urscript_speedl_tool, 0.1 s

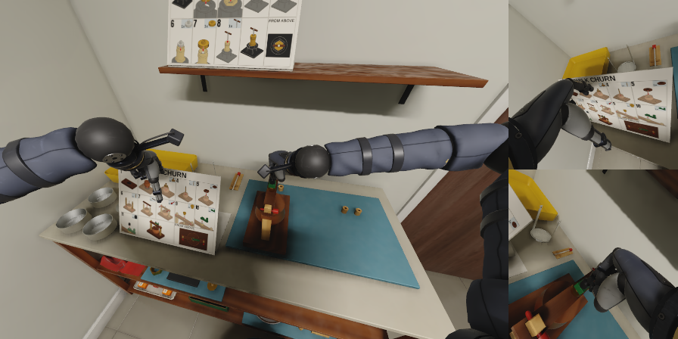R 66 377 433, -7 97 24, -30 -25 92, 0, tips 21 44 80, 17 49 125, 6 43 74, -10 40 67, -22 38 60. L -270 332 350, 0 100 0, 41 0 -91, 96, tips 15 13 123, 24 -106 124, 6 -106 125, -10 -40 66, -21 -39 59. Base. Camera 649, 0 63 78, 100 0 0

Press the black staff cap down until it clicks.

speedl(in_tool([-0.005, 0.014, -0.050, 0.00, 0.00, 0.00]), a=5) # right
rq_move(255) # right
set_thumb([0.000, 0.000, 0.000]) # right
set_index([0.000, 0.000, 0.000]) # right
set_middle([0.000, 0.000, 0.000]) # right
set_ring([0.000, 0.000, 0.000]) # right
set_little([0.000, 0.000, 0.000]) # right
speedl(in_tool([0.000, 0.000, 0.000, 0.00, 0.00, 0.00]), a=5) # left
rq_move(0) # left
set_thumb([0.000, 0.000, 0.000]) # left
set_index([0.000, 0.000, 0.000]) # left
set_middle([0.000, 0.000, 0.000]) # left
set_ring([0.000, 0.000, 0.000]) # left
set_little([0.000, 0.000, 0.000]) # left
set_base([0.000, 0.000, 0.00])
